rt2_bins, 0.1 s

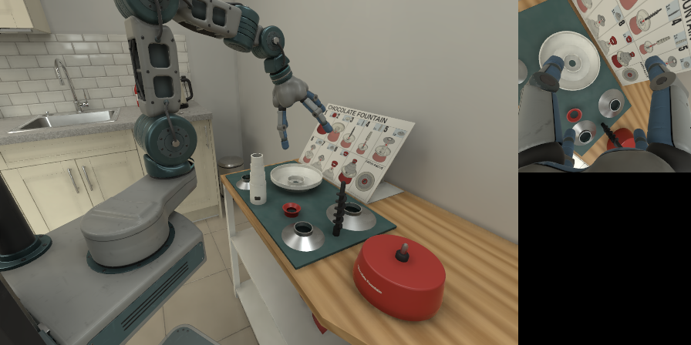R 580 -158 268, 36 -30 -88, -42 -90 14, 160, tips 0 -93 158, 93 0 158, 0 93 158, -93 0 158. Base. Camera -131 -404 468, 78 45 -44, 49 -87 -3

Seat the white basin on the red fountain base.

0 132 142 127 127 126 138 0 128 128 128 128 128 128 128 128 128 128 128 128 128 128 128
